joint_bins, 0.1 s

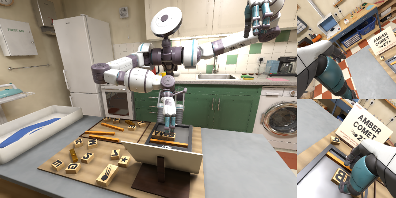R joints 107 22 -99 115 38 -83 94, 635 121 894, 3 1 -100, 99 12 3, 52, tips 21 22 153, 30 94 155, 6 94 154. L joints 42 105 18 118 101 -80 32, 535 451 1347, 0 0 -100, -100 0 0, 119, tips 21 14 152, 30 -130 154, 6 -130 154. Torso joints 450. Base. Camera 1287 231 1288, -90 -31 -32, -31 95 -5

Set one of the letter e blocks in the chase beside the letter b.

130 141 125 134 130 148 106 113 128 128 128 128 128 128 128 128 128 128 128 127 128 127 128 128 255 128 128 128 128 128 128 128 128 128 129 128 128 128
